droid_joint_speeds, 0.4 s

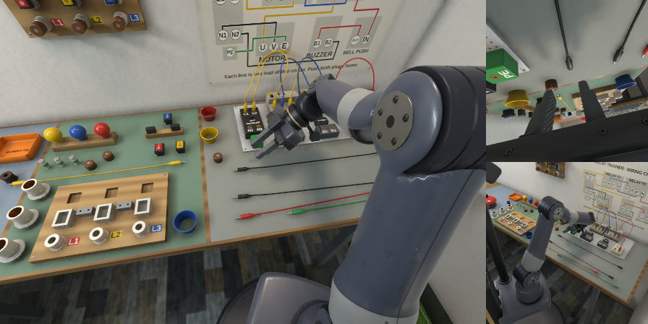R joints -19 33 82 44 82 62, 413 281 75, -39 59 -70, -83 -55 -1, 34. Torso joints 327. Base. Head 20 52. Camera 12 179 545, 58 21 -79, 34 -94 0

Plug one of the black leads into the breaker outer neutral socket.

[0.06, -0.02, 0.24, 0.23, -0.14, -0.11, 0.69, 0.000, 0.000, 0.000, 0.000, 0.00, 0.00]
